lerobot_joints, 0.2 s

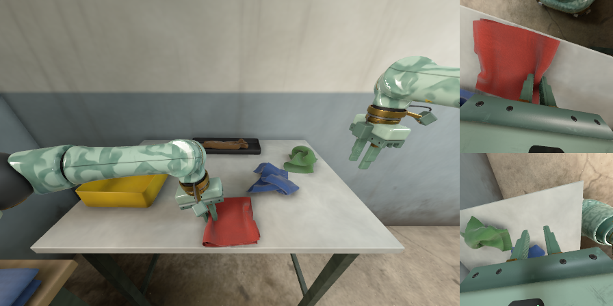R joints 140 48 -120 77 149 -112 -31, 588 -371 993, 0 0 -100, -100 -1 0, 30. L joints 110 29 -96 104 121 -88 104, 507 56 855, 1 -20 -98, -7 98 -20, 13. Torso joints 188. Base. Head 0 32. Camera 226 0 1242, 85 0 -52, 0 -100 0
{"right_j1.pos": 139.9, "right_j2.pos": 48.4, "right_j3.pos": -119.9, "right_j4.pos": 76.9, "right_j5.pos": 148.6, "right_j6.pos": -112.4, "right_j7.pos": -30.9, "right_grip.pos": 27, "left_j1.pos": 109.6, "left_j2.pos": 29.0, "left_j3.pos": -95.7, "left_j4.pos": 104.4, "left_j5.pos": 120.9, "left_j6.pos": -88.1, "left_j7.pos": 104.2, "left_grip.pos": 12, "t1.pos": 188.2, "forward.pos": 0.0, "left.pos": 0.0, "turn_left.pos": 0.0, "pan.pos": 0.0, "tilt.pos": 31.6}

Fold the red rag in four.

{"right_j1.pos": 139.8, "right_j2.pos": 48.3, "right_j3.pos": -119.8, "right_j4.pos": 76.7, "right_j5.pos": 148.7, "right_j6.pos": -112.4, "right_j7.pos": -31.0, "right_grip.pos": 27, "left_j1.pos": 108.4, "left_j2.pos": 29.9, "left_j3.pos": -94.9, "left_j4.pos": 105.0, "left_j5.pos": 119.4, "left_j6.pos": -86.3, "left_j7.pos": 103.4, "left_grip.pos": 9, "t1.pos": 188.1, "forward.pos": -0.1, "left.pos": 0.0, "turn_left.pos": 0.0, "pan.pos": -0.1, "tilt.pos": 31.6}
